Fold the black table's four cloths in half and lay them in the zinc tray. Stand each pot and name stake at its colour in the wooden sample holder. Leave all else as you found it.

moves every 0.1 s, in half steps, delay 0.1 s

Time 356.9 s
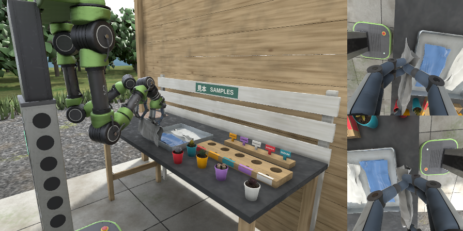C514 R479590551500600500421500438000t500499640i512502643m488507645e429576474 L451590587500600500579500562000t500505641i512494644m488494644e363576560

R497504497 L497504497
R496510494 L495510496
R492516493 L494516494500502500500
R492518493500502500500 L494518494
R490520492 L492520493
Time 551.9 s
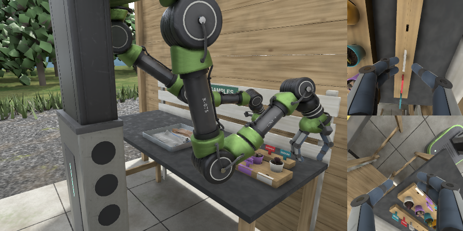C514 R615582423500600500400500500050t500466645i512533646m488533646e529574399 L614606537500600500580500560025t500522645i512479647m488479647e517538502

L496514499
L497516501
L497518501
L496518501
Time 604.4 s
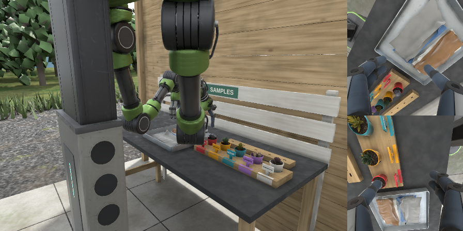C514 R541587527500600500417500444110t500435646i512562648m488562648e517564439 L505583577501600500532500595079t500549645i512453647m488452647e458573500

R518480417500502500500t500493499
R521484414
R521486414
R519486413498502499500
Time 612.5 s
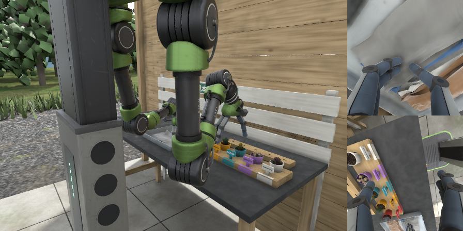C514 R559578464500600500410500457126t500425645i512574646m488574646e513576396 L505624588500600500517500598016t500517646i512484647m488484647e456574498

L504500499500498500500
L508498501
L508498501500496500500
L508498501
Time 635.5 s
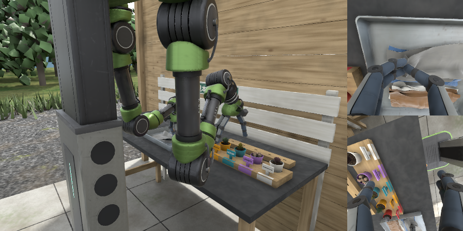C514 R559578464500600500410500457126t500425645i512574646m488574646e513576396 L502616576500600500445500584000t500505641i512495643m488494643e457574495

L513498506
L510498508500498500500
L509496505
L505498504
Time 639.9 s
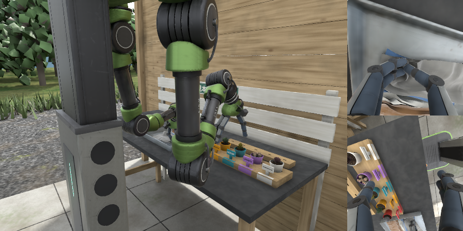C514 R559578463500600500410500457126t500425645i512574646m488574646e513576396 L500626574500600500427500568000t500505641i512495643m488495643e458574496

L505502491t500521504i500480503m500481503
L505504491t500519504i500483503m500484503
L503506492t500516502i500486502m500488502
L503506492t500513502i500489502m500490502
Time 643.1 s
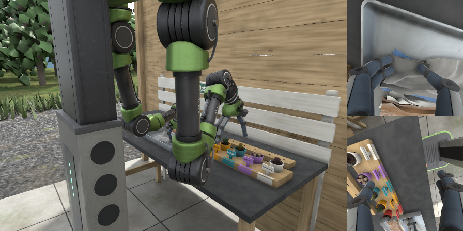C514 R559578463500600500410500457126t500425645i512574646m488574646e513576396 L504625571500600500427500568048t500533645i512464647m488470646e458574495

Lt500482495i500515497m500514497
Lt500491498i500508499m500509499
L499500497t500498501i500503501m500504501
L499500497t500503503i500500502m500500502
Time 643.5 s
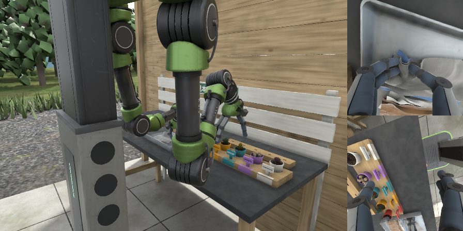C514 R559578464500600500410500457126t500425645i512574646m488574646e513576396 L504625571500600500427500568015t500514641i512481644m488483643e458574495

Lt500503503
L499502497t500503502i500499501
Lm500499501
hold
Lt500502501
Li500498501m500498501
hold
Lt500502501
L498500499t500503501
Lt500507501i500494501m500493501
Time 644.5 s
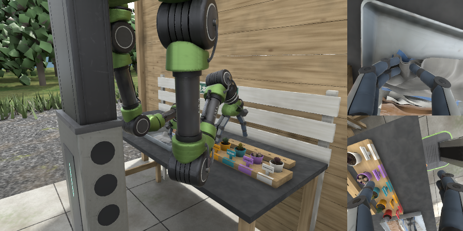C514 R559578463500600500410500457126t500425645i512574646m488574646e513576396 L504625571500600500427500568018t500518644i512481646m488484645e458574495

Lt500514501i500489501m500486501
Lt500516501i500487501m500484501
Lt500514501i500488500m500485501
Lt500511500i500490500m500487501
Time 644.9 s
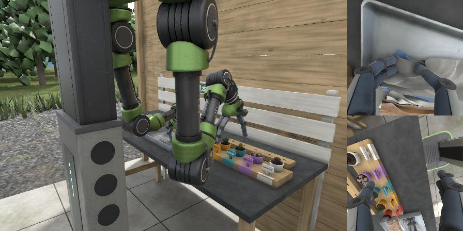C514 R559578463500600500410500457126t500425645i512574646m488574646e513576396 L504625571500600500427500568041t500530645i512471647m488473646e458574495

Lt500508500i500493500m500489501
Li500498500
hold
Lt500496500i500504500m500503500
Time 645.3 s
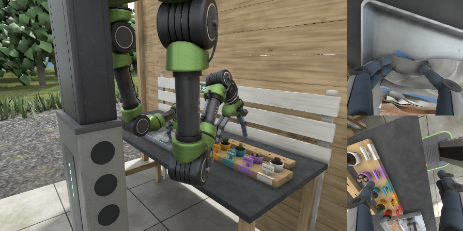C514 R559578463500600500410500457126t500425645i512574646m488574646e513576396 L504625571500600500427500568056t500538645i512464646m488464646e458574495

Lt500488498i500509499m500510499
Lt500481496i500514497m500516497
Lt500482496i500513497m500515497
Lt500491499i500508499m500509499
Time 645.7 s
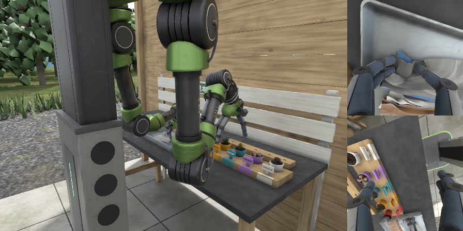C514 R559578463500600500410500457126t500425645i512574646m488574646e513576396 L504625571500600500427500568032t500524643i512474645m488475645e458574495

Lt500498501i500503501m500504501
Lt500502502
Lt500502502i500500501m500500501
Li500500501m500500501
Lt500502501
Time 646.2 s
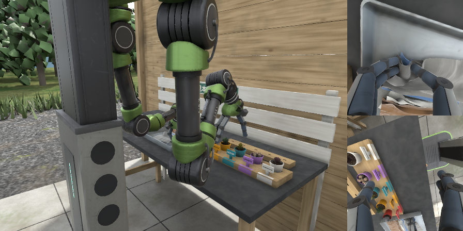C514 R559578463500600500410500457126t500425645i512574646m488574646e513576396 L504625571500600500427500568023t500520643i512479645m488480645e458574495

Lt500502501i500499501
hold
L499498497m500499501
L499494497
L498492499
L500494500
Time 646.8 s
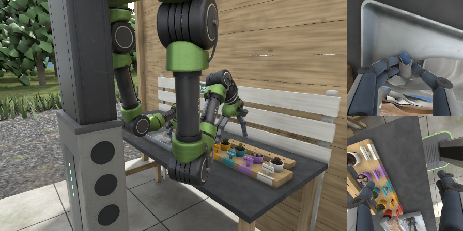C514 R559578463500600500410500457126t500425645i512574646m488574646e513576396 L504625571500600500427500568025t500522645i512478646m488480646e458574495

hold
hold
Lt500507501i500494500m500493500
Lt500513501i500488500m500487500
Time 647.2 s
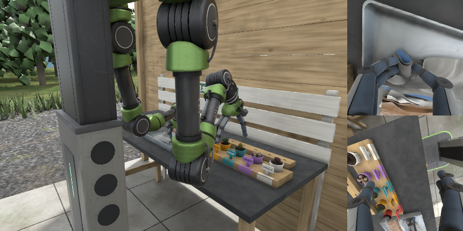C514 R559578464500600500410500457126t500425645i512574646m488574646e513576396 L504624571500600500427500568026t500522645i512478646m488479647e458574495

hold
hold
Li500497500
hold
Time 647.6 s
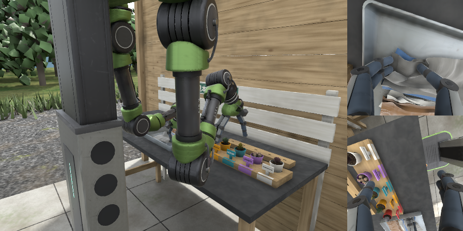C514 R559578463500600500410500457126t500425645i512574646m488574646e513576396 L504624571500600500427500568050t500534646i512466646m488467647e458574495

hold
L499492497
L499484497
L499476497
L498470499
L497468501
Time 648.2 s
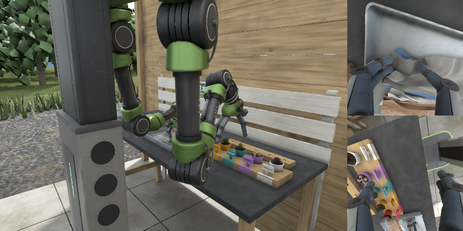C514 R559578464500600500410500457126t500425645i512574646m488574646e513576396 L504623571500600500427500568051t500535646i512466646m488466647e458574495

L496466505
L492466510500502500500
L489466513500504500500
L488466517
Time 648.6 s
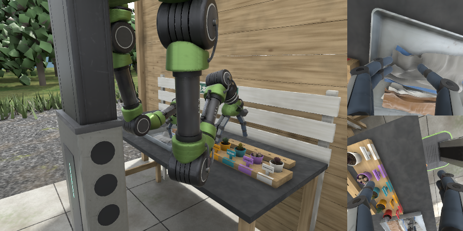C514 R559578463500600500410500457126t500425645i512574646m488574646e513576396 L503617572500600500427500568051t500535646i512466646m488466647e459574496

L487466519500506500500
L484464522
L484464522502506501500
L484464522502506501500
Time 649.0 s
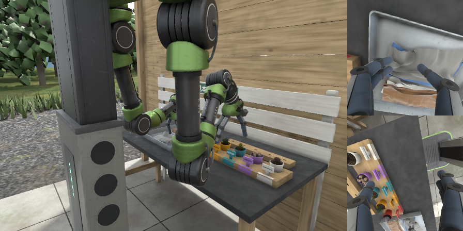C514 R559578464500600500410500457126t500425645i512574646m488574646e513576396 L501611575500600500429500571051t500535646i512466646m488466647e459573498

L484464522502506501500
L483468524500506500500
L483472526500508500500
L481476530500508500500
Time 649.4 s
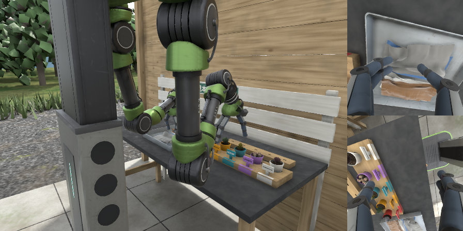C514 R559578463500600500410500457126t500425645i512574646m488574646e513576396 L499606579500600500432500573051t500535646i512466646m488466647e460573500

L480478529500508500500
L481480530500508500500
L482480528500508500500
L483480526500508500500
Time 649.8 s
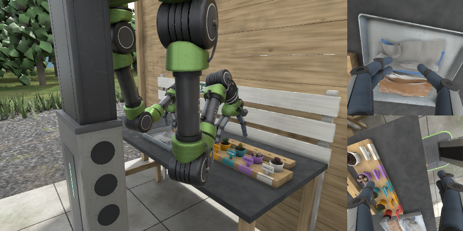C514 R559578464500600500410500457126t500425645i512574646m488574646e513576396 L495602585500600500435500576051t500535646i512466646m488466647e460572503

L481482523500506500500
L485484520502506501500
L487484519502506501500
L491488514
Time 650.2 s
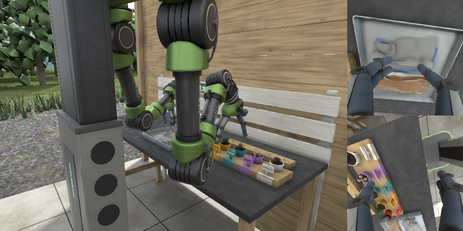C514 R559578464500600500410500457126t500425645i512574646m488574646e513576396 L493599589500600500438500579051t500535646i512466646m488466647e460571506

hold
hold
hold
L492504497498500499500t500499500i500501500m500501500
L487508500496500499500
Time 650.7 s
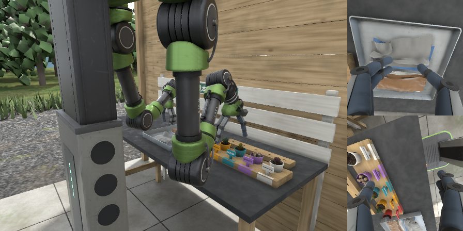C514 R559578464500600500410500457126t500425645i512574646m488574646e513576396 L492598591500600500440500580051t500535646i512466646m488466647e460571507

L481514500497500497500
L478516501495500496500
L477518500495500496500
L476518502495500496500
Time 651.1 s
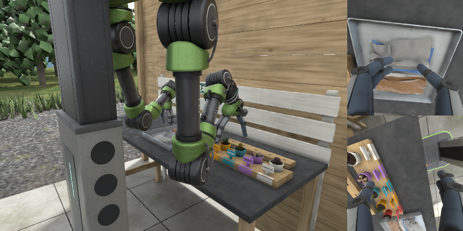C514 R559578464500600500410500457126t500425645i512574646m488574646e513576396 L489600591501600498440502580050t500534646i512467646m488467647e459571507

L474520502495500496500
L474522502495500496500
L472524501493500496500
L472524503494500494500
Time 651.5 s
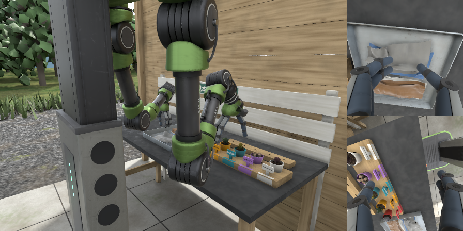C514 R559578464500600500410500457126t500425645i512574646m488574646e513576396 L485604592503600495440506580050t500534646i512467646m488467647e457572506

L470524502494500494500
L470524502494500494500
L470524500493500496500
L471524499493500496500
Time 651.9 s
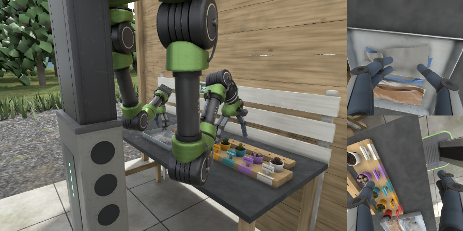C514 R559578464500600500410500457126t500425645i512574646m488574646e513576396 L480608593507599491440512579050t500534646i512467646m488467647e455572506

L470524496493500496500
L470526496492500493500
L470524496492500493500
L473524497494500494500
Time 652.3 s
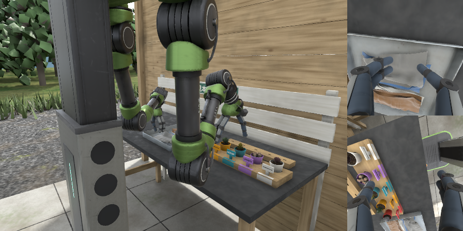C514 R559578464500600500410500457126t500425645i512574646m488574646e513576396 L475613592510599486441517579050t500534646i512467646m488467647e453572506

L480524497495500496500
L486526497
L492526497
L496526499
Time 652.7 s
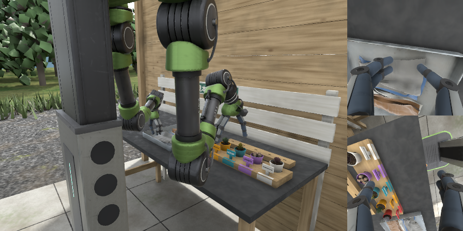C514 R559578464500600500410500457126t500425645i512574646m488574646e513576396 L472617592513598482441522578050t500534646i512467646m488467647e452572506

L501524498
L501522498
hold
hold
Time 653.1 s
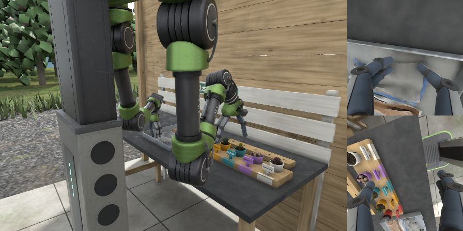C514 R559578464500600500410500457126t500425645i512574646m488574646e513576396 L471622592513598482441522578050t500534646i512467646m488467647e452573506

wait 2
L499500497
L499504497
L499506497
L501506498
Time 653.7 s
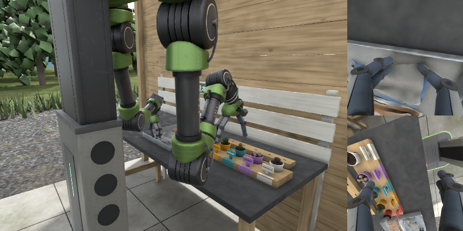C514 R559578464500600500410500457126t500425645i512574646m488574646e513576396 L471623592513598482441522578050t500534646i512467646m488467647e452573505

L501506498
hold
Lt500501500
hold
L499502496t500502500
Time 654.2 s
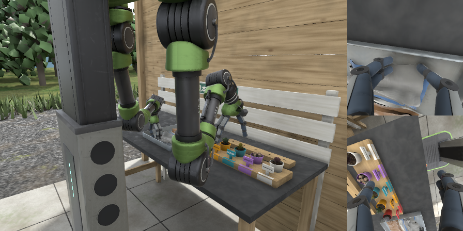C514 R559578463500600500410500457126t500425645i512574646m488574646e513576396 L471624592513598483441521578049t500533645i512467646m488467647e452573505

L499500496
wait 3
Lt500502501
hold
hold
L497502501
L496502505
L496502507t500502500
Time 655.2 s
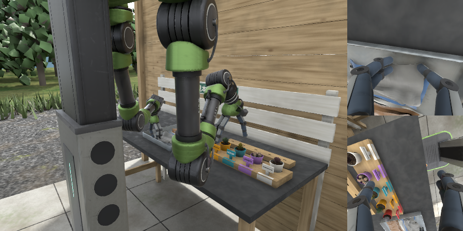C514 R559578463500600500410500457126t500425645i512574646m488574646e513576396 L471624592513598483441521578049t500534646i512467646m488467647e452573505

L497502509
L499500510
L501500511
L503500510
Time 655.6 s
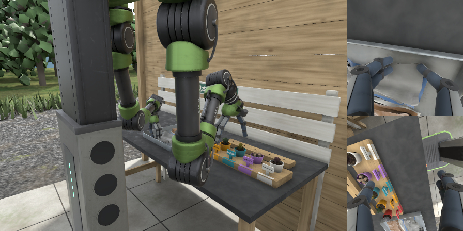C514 R559578463500600500410500457126t500425645i512574646m488574646e513576396 L471624594513598483441521578049t500534645i512467646m488467647e452572507

L504500508
L506500506
L507500504
L507500504
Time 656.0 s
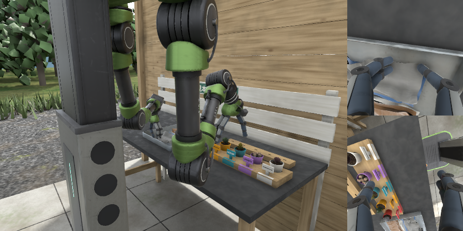C514 R559578464500600500410500457126t500425645i512574646m488574646e513576396 L472624596513598483441522578050t500534645i512467646m488467647e452572508

L507500504t500502501
L507500504
hold
hold
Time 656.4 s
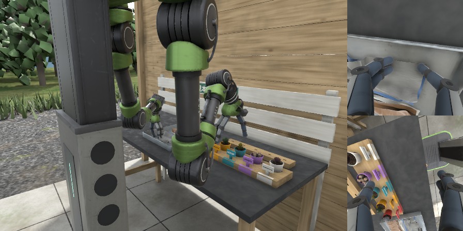C514 R559578464500600500410500457126t500425645i512574646m488574646e513576396 L473624597513598483441521578051t500535646i512467646m488467647e453571510

L501502498
L501502498t500501500
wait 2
L501492498
L501480498t500501500
L501468498
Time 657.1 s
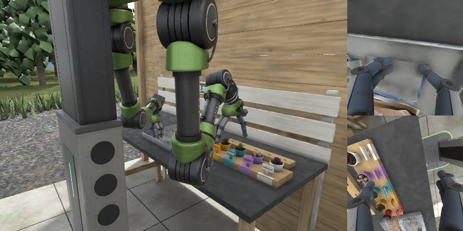C514 R559578464500600500410500457126t500425645i512574646m488574646e513576396 L473623597513598483441522578051t500535646i512467646m488467647e453571510

L501460496t500499500
L506456494504500501500
L513456492505500504500t500503500i500495500m500495500
L518454491507500504500t500512500i500487500m500487500
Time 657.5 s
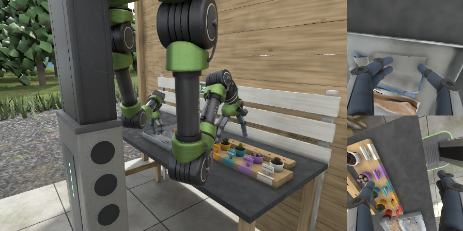C514 R559578464500600500410500457126t500425645i512574646m488574646e513576396 L474617597512598483441521578051t500535646i512467646m488467647e453571510

L520452492507500504500t500520500i500479500m500479500
L522450493509500505500t500525500i500474500m500475500
L522450491508500507500t500527499i500477500m500473499
L528452493509502505500t500519500i500482500m500478499
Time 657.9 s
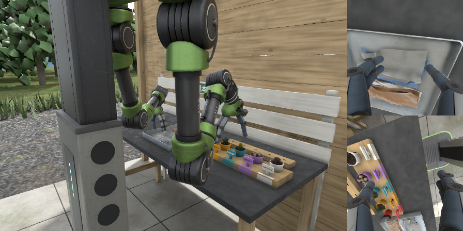C514 R559578464500600500410500457126t500425645i512574646m488574646e513576396 L477609596509599488441515579097t500558646i512443647m488443647e455571509

L532454494507502504500t500513499i500488499m500487499
L535456495505504504500i500492500
L537456498505504504500i500496500
L537456498505504504500
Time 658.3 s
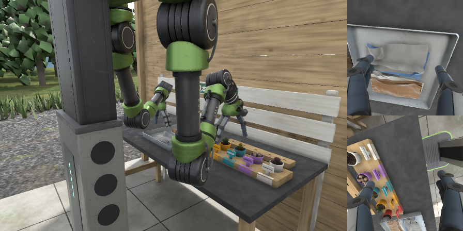C514 R559578464500600500410500457126t500425645i512574646m488574646e513576396 L483602595506599492441510580126t500575645i512426647m488426646e457571510

L537456498505504504500
L535458495505504504500
L535460495505504504500
L533462496505504504500
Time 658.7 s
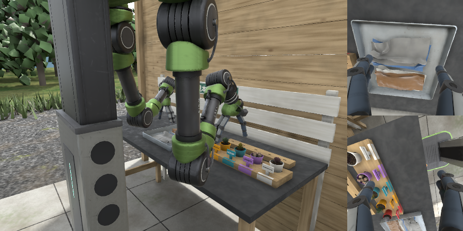C514 R559578464500600500410500457126t500425645i512574646m488574646e513576396 L489595595504600495443506582126t500575645i512426647m488426646e460570512

L531462496506504502500
L528464497
L528466497504502501500
L526470498503502503500
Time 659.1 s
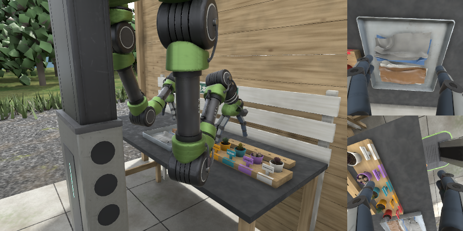C514 R559578464500600500410500457126t500425645i512574646m488574646e513576396 L494589595502600498445503583126t500575645i512426647m488426646e463568513

L522474497503502503500
L514482496
hold
hold
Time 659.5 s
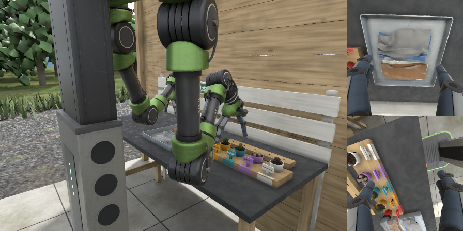C514 R559578464500600500410500457126t500425645i512574646m488574646e513576396 L498585595501600499446501584126t500575645i512426647m488426646e466567515

hold
L492496487500506500500
L484496471500510500500
L478494459502514501500
L474494451502516501500
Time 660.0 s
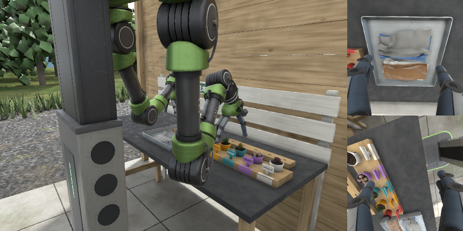C514 R559578464500600500410500457126t500425645i512574646m488574646e513576396 L497585594501600499448501585126t500575645i512426647m488426646e465568514

L472492446502518501500
L469492443500520500500
L466492440500520500500
L464492437500520500500
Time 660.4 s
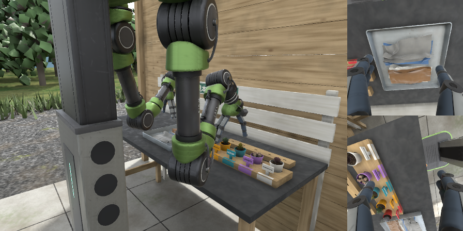C514 R559578463500600500410500457126t500425645i512574646m488574646e513576396 L493584585500600500457500590126t500575645i512426647m488426646e461571506

L465492435500522500500
L466492433500522500500
L465492435500522500500
L465492435500522500500
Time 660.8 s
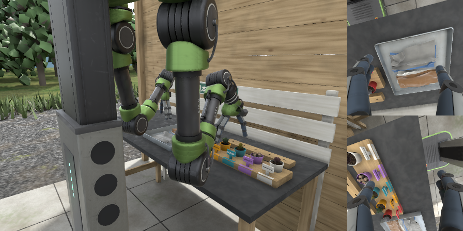C514 R559578464500600500410500457126t500425645i512574646m488574646e513576396 L487582575501600500468500595126t500575645i512426647m488426646e455574496

L464492437500522500500
L466494438499520502500
L469494443499520502500
L472494446500518500500
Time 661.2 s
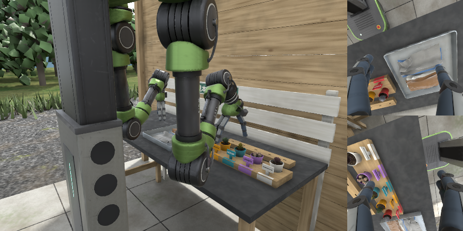C514 R559578463500600500410500457126t500425645i512574646m488574646e513576396 L481581564500600501481499598126t500575645i512426647m488426646e448576486

L474494451500516500500
L476494458500514500500
L484496471
hold
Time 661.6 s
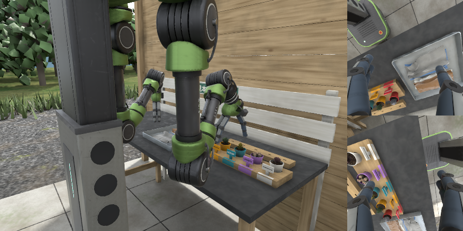C514 R559578463500600500410500457126t500425645i512574646m488574646e513576396 L477580556500600501491499600126t500575645i512426647m488426646e443576478

hold
hold
hold
hold
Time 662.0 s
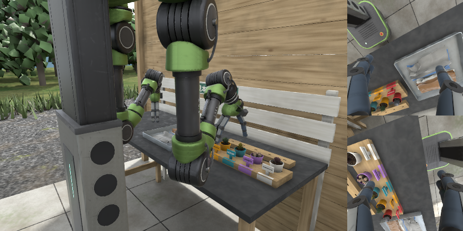C514 R559578464500600500410500457126t500425645i512574646m488574646e513576396 L476580554500600501493499600126t500575645i512426647m488426646e442576476

hold
hold
hold
hold
